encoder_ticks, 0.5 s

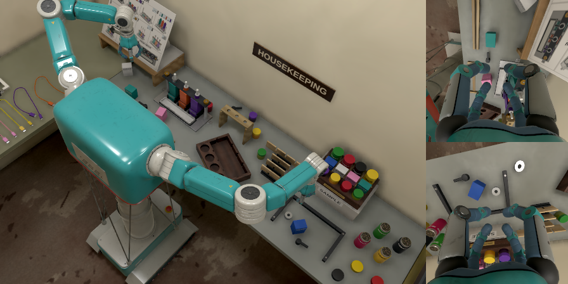R joints 44 110 -55 87 111 -81 -43, 333 -641 209, -4 2 -100, 82 57 -2, 30, tips 0 -22 121, 21 0 121, 0 21 121, -21 0 121. L joints 103 88 -88 122 -69 85 106, 369 320 270, -1 -1 -100, 60 80 -1, 35, tips 0 24 123, 24 0 123, 0 -24 123, -24 0 123. Torso joints 429. Base. Camera -421 -791 1545, 44 34 -83, 65 -76 4
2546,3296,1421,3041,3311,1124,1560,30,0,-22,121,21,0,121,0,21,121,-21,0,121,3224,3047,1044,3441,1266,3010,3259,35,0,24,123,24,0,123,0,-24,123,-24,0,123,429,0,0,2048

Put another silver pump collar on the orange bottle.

2455,3164,1363,2977,3268,1250,1605,39,0,-26,123,26,0,122,0,26,123,-26,0,123,3224,3047,1044,3441,1266,3010,3259,35,0,24,123,24,0,123,0,-24,123,-24,0,123,429,0,0,2048
